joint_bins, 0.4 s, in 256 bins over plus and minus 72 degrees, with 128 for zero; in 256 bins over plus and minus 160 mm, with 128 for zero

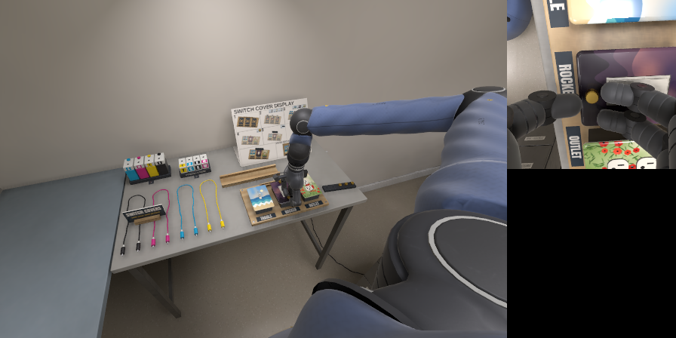R joints 77 77 -94 122 -77 -12 155, 535 -490 922, 0 0 -100, 93 -37 0, 16, tips 0 -21 159, 15 18 160, -15 17 160. Torso joints 817. Base. Head -32 43. Camera 125 -52 1637, 62 -38 -69, -53 -85 0

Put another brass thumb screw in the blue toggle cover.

131 131 132 133 123 128 119 32 128 126 128 128 129 128 128 131 128 128 128 128 128 128 128
